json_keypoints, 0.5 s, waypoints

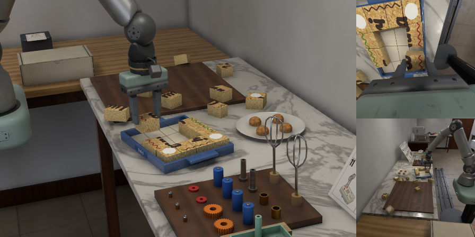R 416 -257 887, 0 1 -100, -98 -19 0, 48. Base. Camera 112 -1575 1441, 26 89 -38, 95 -30 -5
{"arm": {"points": [415.9, -257.2, 1007.4, 449.3, -250.1, 887.5, 382.5, -263.1, 887.4]}, "base": [0.0, 0.0, 0.000]}

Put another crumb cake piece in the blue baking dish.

{"arm": {"points": [414.9, -259.0, 993.1, 447.6, -251.8, 873.1, 382.1, -265.1, 873.1]}, "base": [0.0, -0.1, 0.000]}
